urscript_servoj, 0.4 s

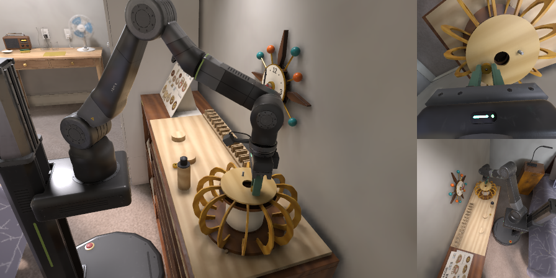R joints 33 44 69 0 67 169, 509 -366 184, 0 0 -100, 36 93 0, 22. Torso joints 469. Base. Camera 196 -855 655, 28 82 -49, 95 -31 4
servoj([0.5707, 0.7624, 1.2069, -0.0005, 1.1698, 2.9441])
rq_move(203)
set_torso([0.469])
set_base([0.000, 0.000, 0.0000])

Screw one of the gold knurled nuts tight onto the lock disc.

servoj([0.5714, 0.7616, 1.2085, 0.0000, 1.1705, 2.9425])
rq_move(168)
set_base([0.000, 0.000, 0.0001])
